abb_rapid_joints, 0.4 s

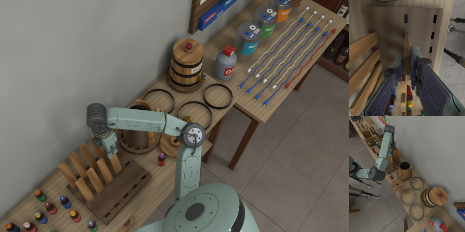R joints 30 120 -67 95 -50 112 137, 587 179 198, -12 -7 -99, -85 -51 14, 10. Torso joints 611. Base. Camera -23 193 1496, 46 -21 -86, -33 -94 6
MoveAbsJ [30.4,119.8,-67.1,95.1,-50.4,112.2,137.4], vmax, fine, tool0;
g_MoveTo 9.5;
Set_torso [611.1];
Set_base [0.0,0.0,0.0];

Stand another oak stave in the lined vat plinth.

MoveAbsJ [31.3,119.3,-65.8,95.5,-50.8,113.2,134.3], vmax, fine, tool0;
g_MoveTo 0.0;
Set_base [0.0,-0.2,0.0];
